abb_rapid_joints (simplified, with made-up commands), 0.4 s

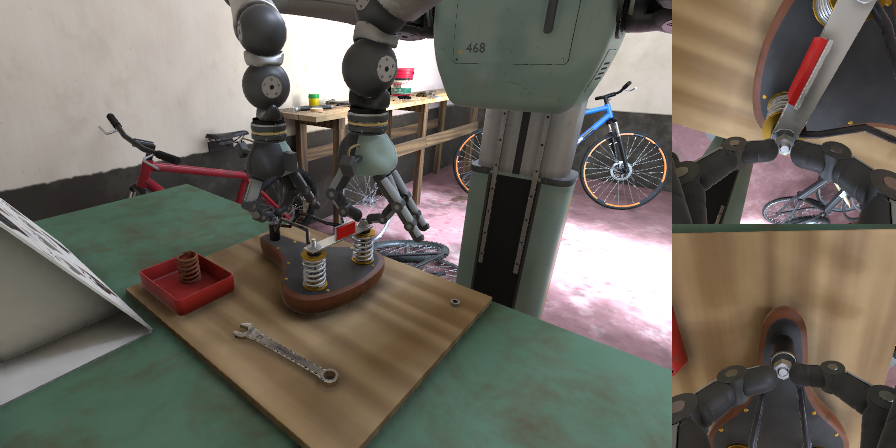R joints 104 51 -120 117 -69 -1 -29, 457 -270 90, 1 -1 -100, -100 -4 -1, 7, tips 0 -14 129, 23 94 136, 0 11 131, -23 95 135. L joints 109 -6 -115 99 -60 14 -60, 417 -92 119, -1 -1 -100, 25 -97 1, 8, tips 0 14 128, 23 -94 136, 0 -12 130, -23 -92 138. Torso joints 764. Base. Camera 891 248 368, -70 -59 -40, -65 76 0
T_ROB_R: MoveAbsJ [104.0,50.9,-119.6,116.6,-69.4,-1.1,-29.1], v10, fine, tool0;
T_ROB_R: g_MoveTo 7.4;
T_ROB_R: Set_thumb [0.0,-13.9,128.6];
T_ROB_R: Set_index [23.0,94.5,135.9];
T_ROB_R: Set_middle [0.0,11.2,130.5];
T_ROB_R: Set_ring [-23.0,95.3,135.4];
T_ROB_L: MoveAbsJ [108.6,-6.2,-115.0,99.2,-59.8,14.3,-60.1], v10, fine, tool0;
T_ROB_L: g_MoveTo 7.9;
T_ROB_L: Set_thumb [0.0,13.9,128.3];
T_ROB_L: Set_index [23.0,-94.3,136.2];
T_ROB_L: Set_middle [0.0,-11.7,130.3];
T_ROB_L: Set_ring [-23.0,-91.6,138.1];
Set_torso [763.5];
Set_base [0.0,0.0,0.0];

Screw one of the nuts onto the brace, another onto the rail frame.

T_ROB_R: MoveAbsJ [102.1,51.3,-117.1,116.2,-71.0,-1.6,-5.7], v30, fine, tool0;
T_ROB_R: g_MoveTo 0.0;
T_ROB_R: Set_thumb [0.0,-11.8,127.5];
T_ROB_R: Set_index [23.0,89.0,138.9];
T_ROB_R: Set_middle [0.0,4.8,127.0];
T_ROB_R: Set_ring [-23.0,94.1,136.3];
T_ROB_L: MoveAbsJ [114.8,-9.5,-121.6,100.3,-50.4,18.3,-104.8], v80, fine, tool0;
T_ROB_L: g_MoveTo 0.0;
T_ROB_L: Set_thumb [0.0,8.4,125.8];
T_ROB_L: Set_index [23.0,-90.4,139.1];
T_ROB_L: Set_middle [0.0,-2.2,125.8];
T_ROB_L: Set_ring [-23.0,-90.0,139.1];
Set_base [0.1,0.1,0.0];
